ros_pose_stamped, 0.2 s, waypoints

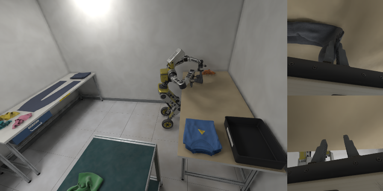R 287 -281 932, 0 0 -100, -4 -100 0, 42. L 501 4 935, 4 -25 -97, 7 -96 25, 8. Base. Camera -172 -1970 1913, -11 84 -54, 99 5 -13
right_pose: {position: {x: 0.2866, y: -0.2813, z: 0.9316}, orientation: {x: -1.000, y: 0.018, z: 0.002, w: 0.002}}
right_gripper: {position: 0.0424}
left_pose: {position: {x: 0.5009, y: 0.0035, z: 0.9355}, orientation: {x: 0.991, y: 0.038, z: 0.016, w: 0.127}}
left_gripper: {position: 0.0076}
base: {forward: 0.0000, left: 0.0000, turn_left: 0.000}

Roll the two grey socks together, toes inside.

right_pose: {position: {x: 0.2866, y: -0.2813, z: 0.9315}, orientation: {x: -1.000, y: 0.018, z: 0.001, w: 0.002}}
left_pose: {position: {x: 0.5015, y: 0.0080, z: 0.9653}, orientation: {x: 0.983, y: 0.099, z: 0.021, w: 0.152}}
left_gripper: {position: 0.0060}
